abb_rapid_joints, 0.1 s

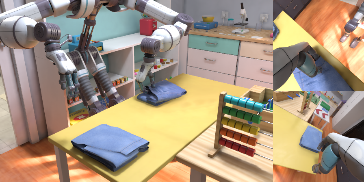R joints -28 64 52 122 -120 66 -153, 466 -611 204, -10 1 -100, 97 -24 -9, 69, tips 21 14 153, 30 102 154, 6 103 155. L joints 91 19 -93 105 67 -81 -21, 523 -82 53, 17 49 -85, 28 81 52, 14, tips 22 -42 152, 30 -75 154, 6 -77 154. Torso joints 458. Base. Camera 1345 -1261 635, -57 73 -39, 79 61 -2
T_ROB_R: MoveAbsJ [-28.1,63.7,52.0,122.2,-119.6,66.1,-153.5], vmax, fine, tool0;
T_ROB_R: g_MoveTo 68.7;
T_ROB_R: Set_thumb [21.3,13.6,152.8];
T_ROB_R: Set_index [30.3,102.4,154.5];
T_ROB_R: Set_middle [5.9,103.0,154.5];
T_ROB_L: MoveAbsJ [91.4,19.0,-93.2,105.4,67.3,-80.5,-21.3], vmax, fine, tool0;
T_ROB_L: g_MoveTo 13.7;
T_ROB_L: Set_thumb [21.7,-41.9,152.3];
T_ROB_L: Set_index [29.9,-74.8,154.1];
T_ROB_L: Set_middle [6.1,-77.2,154.0];
Set_torso [458.2];
Set_base [0.0,0.0,0.0];

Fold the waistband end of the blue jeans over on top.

T_ROB_R: g_MoveTo 69.0;
T_ROB_R: Set_thumb [21.4,13.3,152.8];
T_ROB_R: Set_index [30.2,102.7,154.5];
T_ROB_R: Set_middle [5.9,102.4,154.6];
T_ROB_L: MoveAbsJ [91.3,18.7,-93.3,105.2,67.1,-80.5,-21.2], vmax, fine, tool0;
T_ROB_L: g_MoveTo 5.0;
T_ROB_L: Set_thumb [22.2,-44.7,150.9];
T_ROB_L: Set_index [29.9,-71.8,153.1];
T_ROB_L: Set_middle [6.0,-74.9,153.4];
Set_base [-0.1,0.0,0.0];
